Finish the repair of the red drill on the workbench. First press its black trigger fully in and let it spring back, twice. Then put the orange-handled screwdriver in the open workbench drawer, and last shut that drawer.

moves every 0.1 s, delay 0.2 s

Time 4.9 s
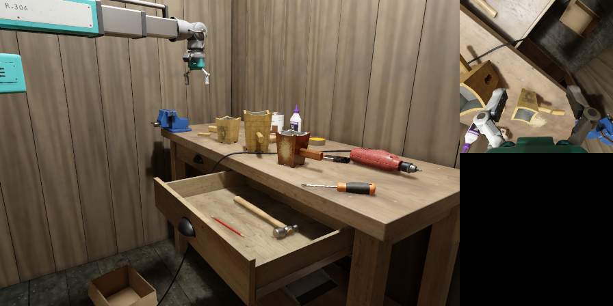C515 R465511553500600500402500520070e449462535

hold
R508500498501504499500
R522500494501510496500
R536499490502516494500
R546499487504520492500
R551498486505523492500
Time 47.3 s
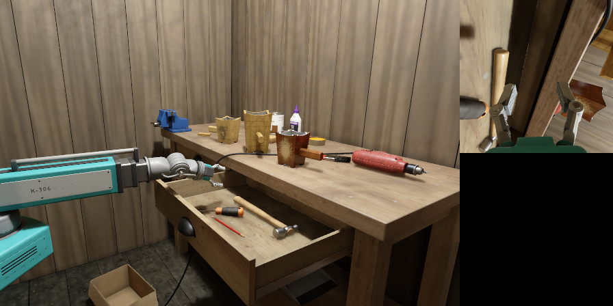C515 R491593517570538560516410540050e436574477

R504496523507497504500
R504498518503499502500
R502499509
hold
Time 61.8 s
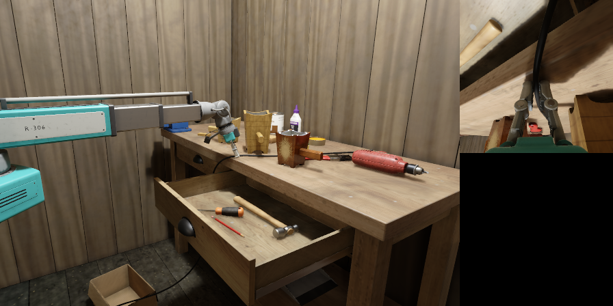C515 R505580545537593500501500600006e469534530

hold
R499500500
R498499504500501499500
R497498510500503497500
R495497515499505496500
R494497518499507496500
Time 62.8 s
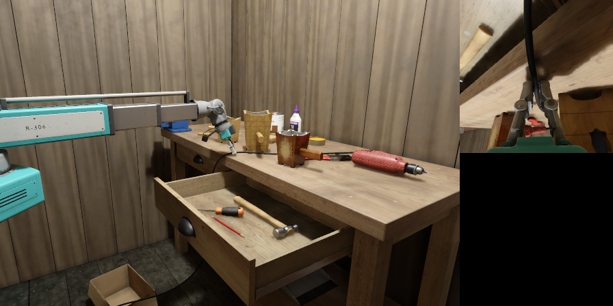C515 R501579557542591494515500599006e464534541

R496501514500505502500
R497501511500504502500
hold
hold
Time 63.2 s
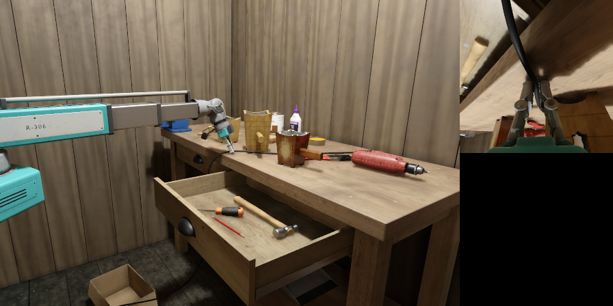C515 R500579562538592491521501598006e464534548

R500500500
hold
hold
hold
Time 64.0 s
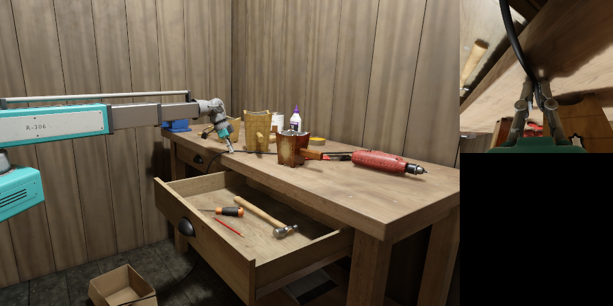C515 R500579562538592491522500598011e464534549

R500500499500500499540
R500500499500500500540
R501500500500500500540
R500500500500500500533
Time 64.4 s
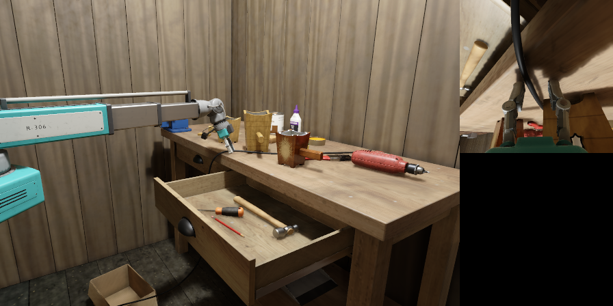C515 R500579562539592491522500598037e464534549

hold
hold
hold
hold
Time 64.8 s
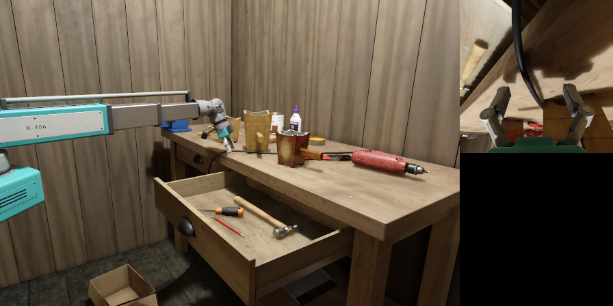C515 R500579562539592491522500598070e464534549

hold
R500498500500500498500
R498494499497499493500
R496487496493496486500
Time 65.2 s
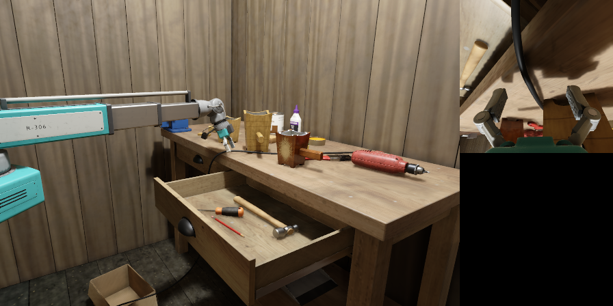C515 R500579562540591491522500598070e463534549

R496478491488491479500
R497470485483485475500
R501467478478481477500
R505468474474479481500
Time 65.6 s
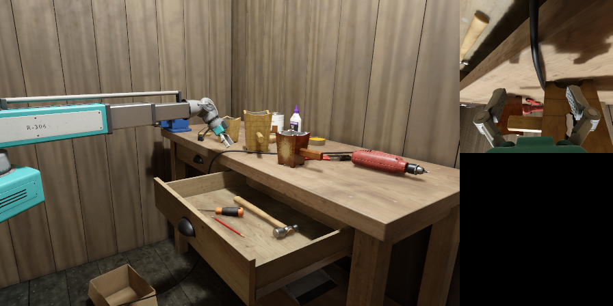C515 R498569557569570484507516598070e450534547

R508470471472479484500
R509471470470480486500
R509472469468482488500
R511472469466484488500
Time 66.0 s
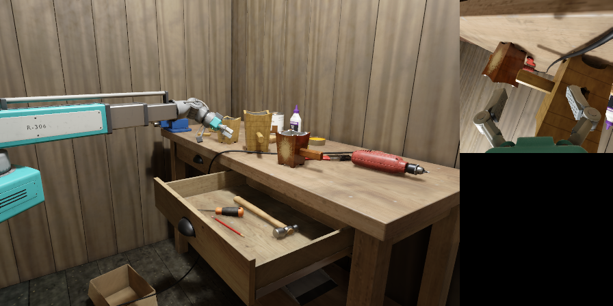C515 R501558546586547484488551585070e443534536

R513472469465486489500
R516474470465488490500
R522475470464490491500
R527476472463492492500
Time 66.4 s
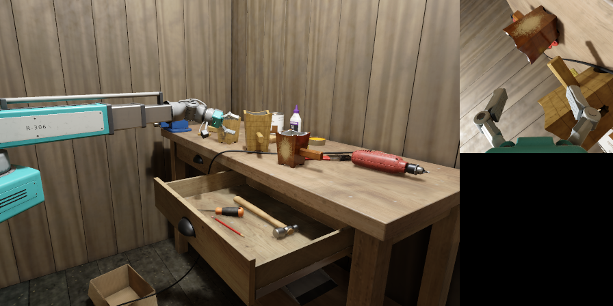C515 R507546533596524485485588545070e443534523

R534479474462495493500
R540481475462497495500
R547484477462499496500
R551486480462500498500
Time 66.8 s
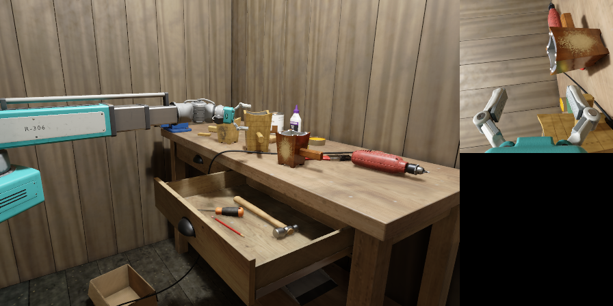C515 R524536520599504486493598481070e454534513

R556490483463502500500
R559493485466503501500
R560495489469503503500
R561497491470503504500
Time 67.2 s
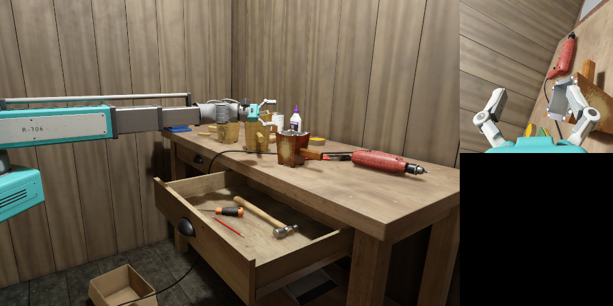C515 R546533514599497484492578438070e477534509

R561499493472504505500
R561500495473504506500
R561500499473504506500
R561501502473504507500
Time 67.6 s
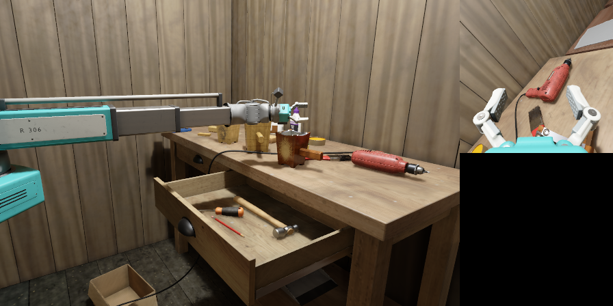C515 R573532511598496480484543411070e504534509

R561502506474504507500
R560502511476504508500
R558503517478504508500
R554505524480504509500
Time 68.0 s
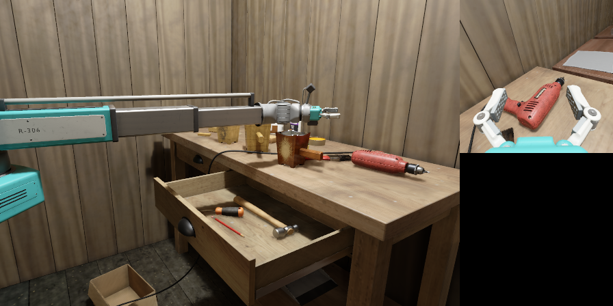C515 R604533515597498475475499403070e531534514

R549508533484503510500
R541514539488502513500
R523528539495499519500
R504539534502496524500
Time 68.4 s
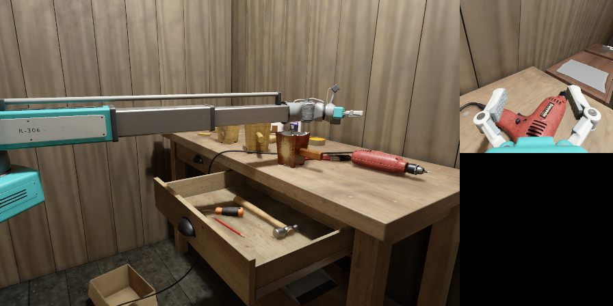C515 R622537527595506471473475407070e554534530

R485543522508494525500
R472543511513492525500
R465539505516492523500
R464534502516493522500
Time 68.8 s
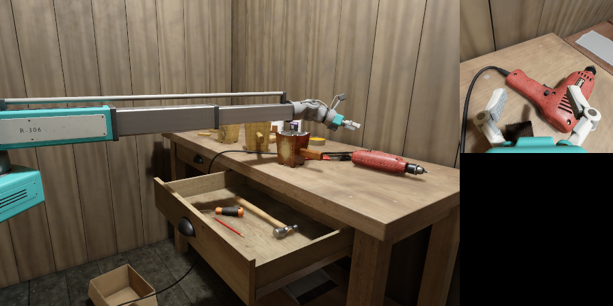C515 R618555538589542481490477403070e553534535

R468528501514494519500
R474521500512495516500
R484513500508496510500
R494505501504498505500
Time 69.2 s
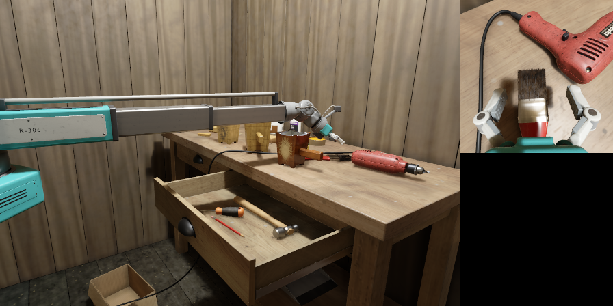C515 R604567538574567500503497400070e546534527

hold
hold
R499504500500501503500
R498508501499501506500
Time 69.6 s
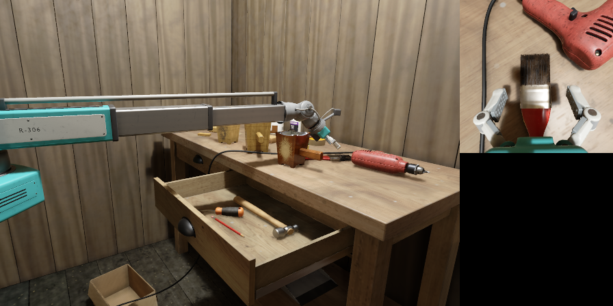C515 R602568539571570504505501400070e546534525

R498511501499500509500
R498513502500501512500
R498513501500501513500
R499512501499500513500
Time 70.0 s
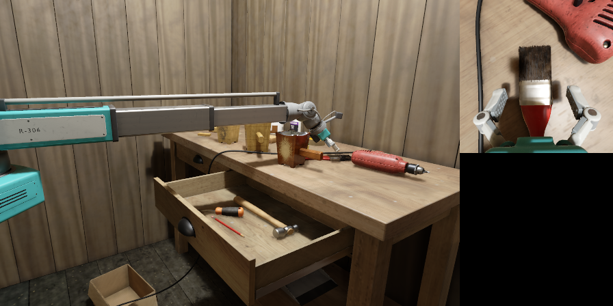C515 R601573539562579502503501400070e550534526

R499510500500500512500
R499509500500501511500
R499507500500501510500
R500506500500500509500
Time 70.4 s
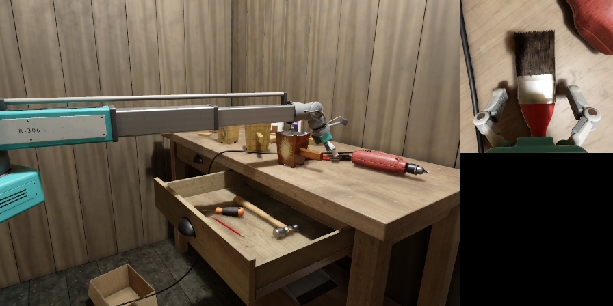C515 R601578539546589502503500400070e556534527

R500504500500500507500
R500503500499500505500
R500501500500500503500
hold
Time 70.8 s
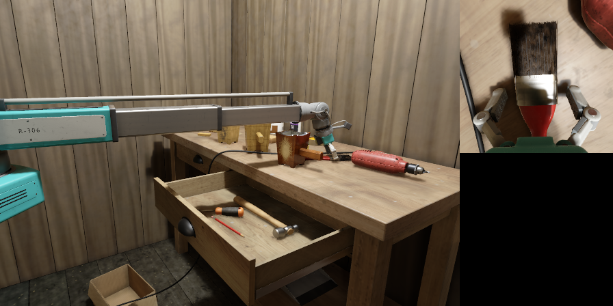C515 R601580540537593501502500400070e561534528

hold
hold
R500500500500500500469
hold
hold
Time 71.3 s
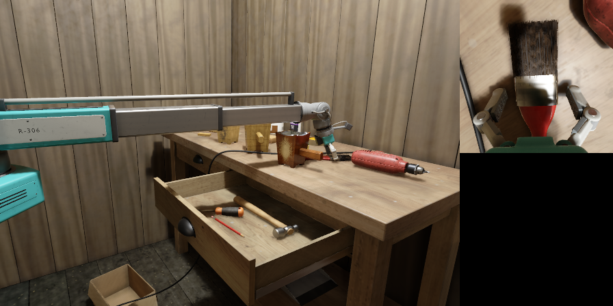C515 R601580540536593501502501400070e561534528

hold
hold
hold
hold
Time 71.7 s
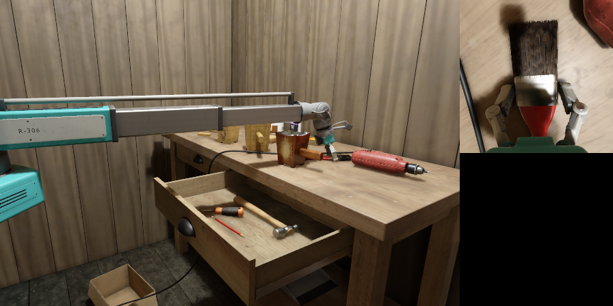C515 R601580540536593501502501400051e562534528

hold
hold
hold
hold
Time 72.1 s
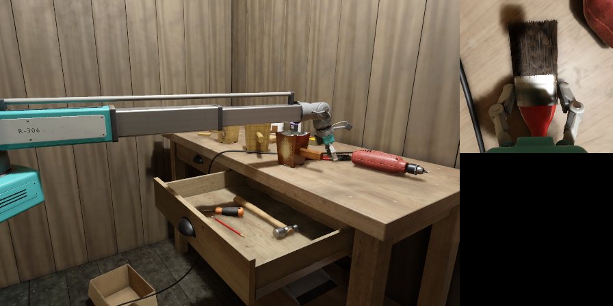C515 R601580540536593501502501400050e561534528

hold
R500500500500502500500
R499499499499505500500
R498499499499508500500
R498499500500511499500
R498499500500513499500
R497500499500513499500
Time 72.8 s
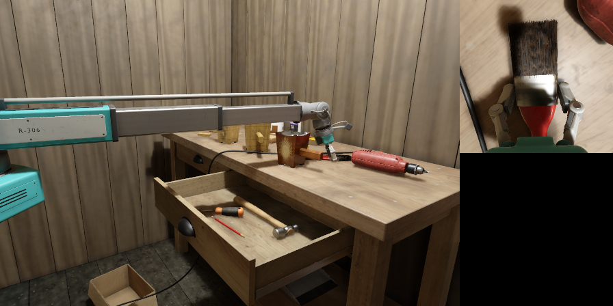C515 R600580539536593497493500400050e561534529

R497500499500513499500
R498500500500514500500
R498500500500513500500
R498499500500511500500
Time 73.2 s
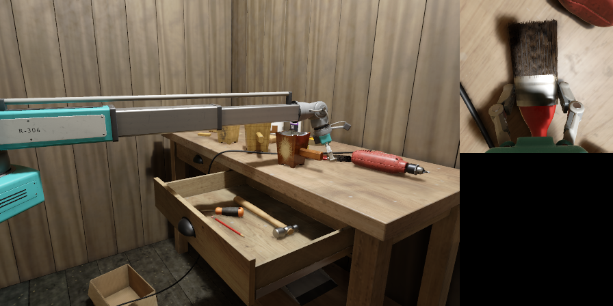C515 R599580539536593490473500404050e560534532

R498499500500509500500
R498500500500507500500
R499500499500505500500
hold
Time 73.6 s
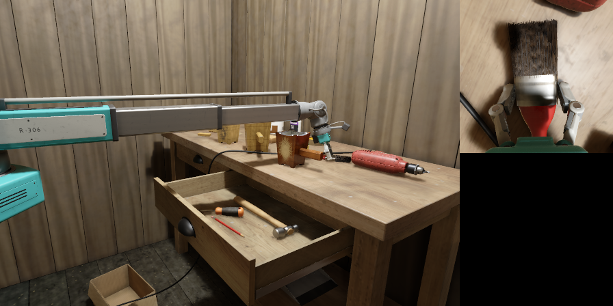C515 R598580539533593485458500409050e561534535

hold
R500499500500500500515
hold
hold
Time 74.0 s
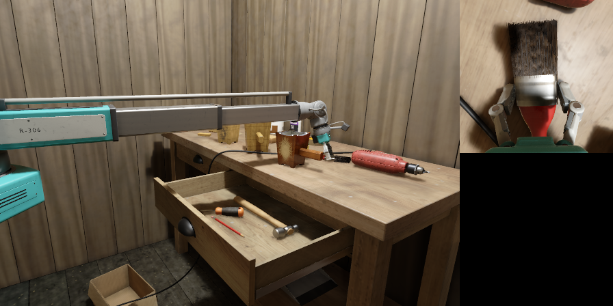C515 R598580539533593484455500411050e561534535

hold
hold
hold
hold
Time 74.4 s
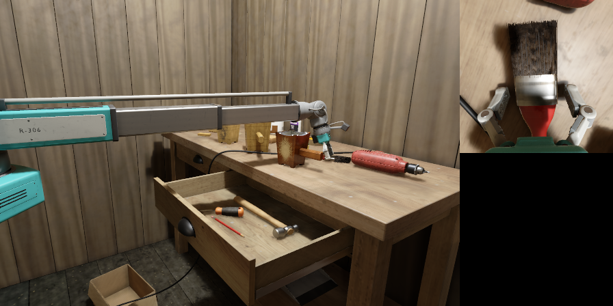C515 R598580539533593484455500411065e561534535

hold
R500499499500500499500
R502495499497500494500
R504489497492500488500
R509479491486502480500
R515468483482505474500
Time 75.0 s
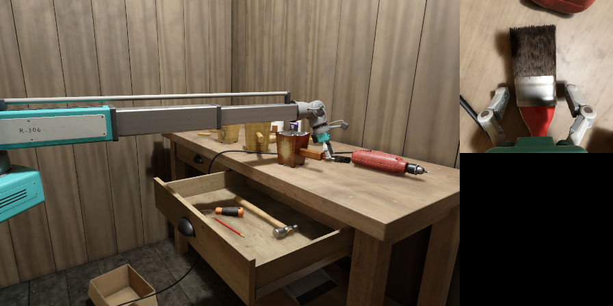C515 R599578538541588479455499411065e558534536

R522462470481509473500
R528460458481512475500
R530461450484514477500
R526462447488514477500
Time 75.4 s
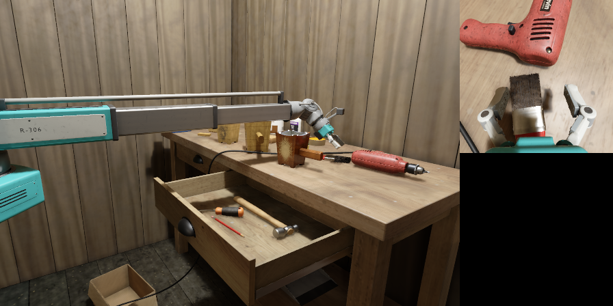C515 R608563525565558451443495418065e555534537

R512467441496513475500
R495473438505510473500
R478480439514506472500
R467487442520503473500
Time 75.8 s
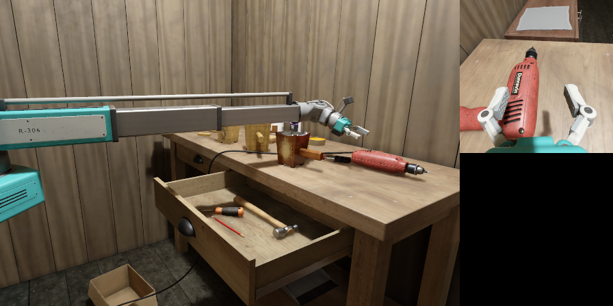C515 R614549501570530435430514430065e558534521

R459492446524501475500
R455496451527499477500
R452500455529498479500
R452502458531498482500
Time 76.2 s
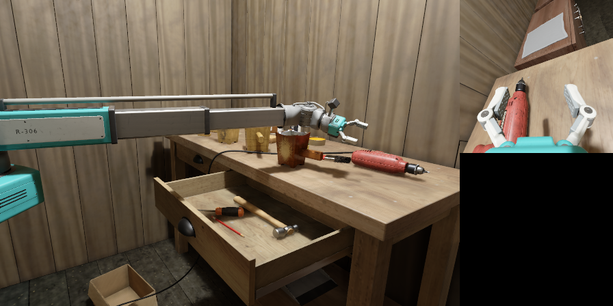C515 R594546474580523445446567449065e536534495

R453505463532498485500
R454508467534498488500
R455511472535498491500
R457511475535498493500
